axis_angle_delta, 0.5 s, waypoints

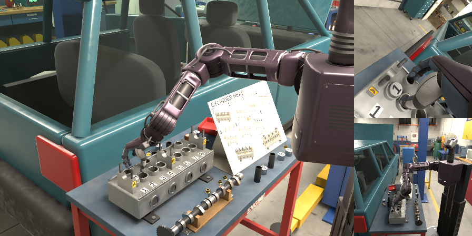R 568 -111 961, 1 1 -100, 93 -38 1, 42, tips 13 12 104, 20 67 105, 6 67 106, -8 33 55, -18 33 49. Base. Camera 269 790 1559, 16 -90 -41, -98 -19 2

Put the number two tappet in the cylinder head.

position: -0.1 -1.8 1.0; rotation: -0.22 0.97 -0.14 0.3; gripper: 4.3; thumb: 0.0 -0.1 0.0; index: 0.0 0.1 0.0; middle: 0.0 0.0 0.0; ring: 0.0 0.0 -0.1; little: 0.1 0.0 -0.1
base: 0.0 0.0 0.0
